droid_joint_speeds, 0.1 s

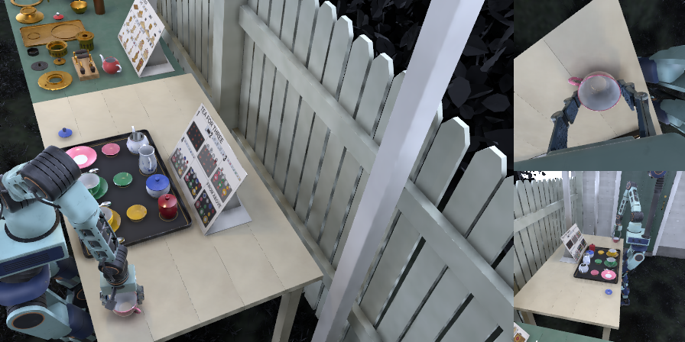R joints 72 40 17 137 -30 11 -104, 215 -218 50, 3 13 -99, -97 24 0, 81. Torso joints 400. Base. Camera 133 -1064 1443, 36 61 -70, 90 -43 9

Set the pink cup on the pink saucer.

[0.14, -0.15, 0.15, 0.05, 0.04, 0.13, -0.04, 0.48, 0.001, 0.000, 0.000, 0.00]
